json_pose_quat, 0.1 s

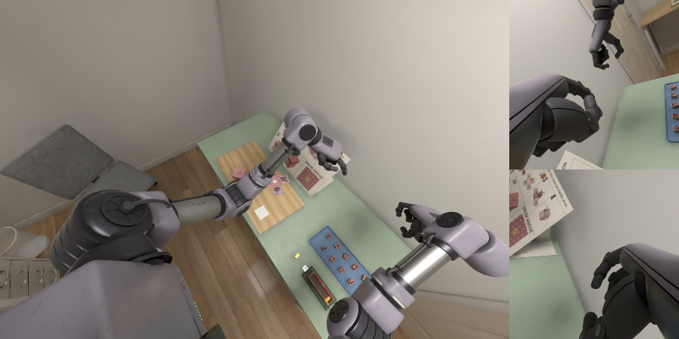R 687 -122 327, 0 0 -100, 78 63 0, 18, tips 15 23 109, 23 69 110, 5 43 75, -11 40 66, -27 37 59. L 599 165 382, 14 -20 -97, -56 80 -24, 0, tips 32 -78 94, 26 -110 122, 5 -40 64, -11 -37 59, -27 -36 54. Base. Camera 199 54 922, 29 41 -87, 82 -57 0
{"right": {"position": [0.687, -0.122, 0.327], "rotation": [0.000, -0.432, -0.902, -0.001], "gripper": 0.018, "thumb": [0.015, 0.023, 0.109], "index": [0.023, 0.069, 0.110], "middle": [0.005, 0.043, 0.075], "ring": [-0.011, 0.040, 0.066], "little": [-0.027, 0.037, 0.059]}, "left": {"position": [0.599, 0.165, 0.382], "rotation": [0.035, -0.297, 0.947, -0.117], "gripper": 0.000, "thumb": [0.032, -0.078, 0.094], "index": [0.026, -0.110, 0.122], "middle": [0.005, -0.040, 0.064], "ring": [-0.011, -0.037, 0.059], "little": [-0.027, -0.036, 0.054]}, "base": [0.000, 0.000, 0.000]}

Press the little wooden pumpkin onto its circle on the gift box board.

{"right": {"position": [0.685, -0.119, 0.326], "rotation": [0.001, -0.431, -0.902, -0.001], "middle": [0.005, 0.044, 0.075], "little": [-0.027, 0.037, 0.060]}, "left": {"position": [0.597, 0.167, 0.382], "rotation": [0.034, -0.298, 0.947, -0.116], "index": [0.026, -0.111, 0.121], "middle": [0.005, -0.040, 0.065], "ring": [-0.011, -0.038, 0.059]}, "base": [-0.018, 0.016, 0.054]}
